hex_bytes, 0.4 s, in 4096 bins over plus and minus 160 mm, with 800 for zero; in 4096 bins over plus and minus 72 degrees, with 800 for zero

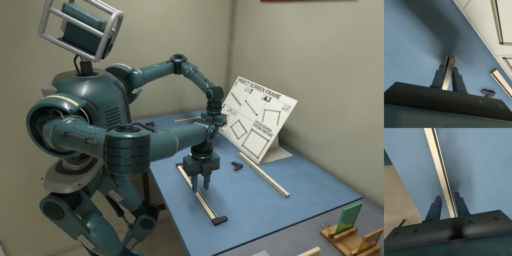R 35 540 659, -1 100 0, 92 1 39, 31. L 103 537 1012, 0 100 -1, 82 -1 -57, 19. Base. Camera 1436, 1 44 90, 100 -1 0

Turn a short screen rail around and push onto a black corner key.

800800800800800800B7667E8178117FA7FF4E4FF6800800800
